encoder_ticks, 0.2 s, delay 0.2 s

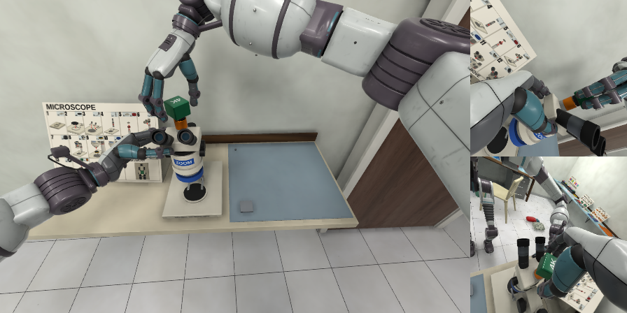R joints 125 16 -83 74 127 -87 -70, 711 120 1097, 0 1 -100, -65 76 0, 77, tips 21 9 153, 34 107 155, 9 107 155. L joints 58 69 -46 120 39 -1 122, 684 166 997, 16 -99 0, -98 -16 13, 74, tips 18 -20 156, 33 -111 157, 9 -118 154. Torso joints 399. Base. Head -3 43. Camera 231 -5 1355, 73 -4 -68, -5 -100 0
3469,2230,1107,2894,3495,1061,1251,77,21,9,153,34,107,155,9,107,155,2712,2831,1521,3417,2497,2039,3440,74,18,-20,156,33,-111,157,9,-118,154,399,0,0,2048,2013,2534

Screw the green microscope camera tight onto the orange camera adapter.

3470,2228,1106,2892,3495,1059,1253,74,21,13,153,34,106,155,9,105,155,2707,2828,1528,3417,2496,2035,3440,59,20,-36,155,32,-100,158,9,-118,154,399,0,0,2048,2015,2535
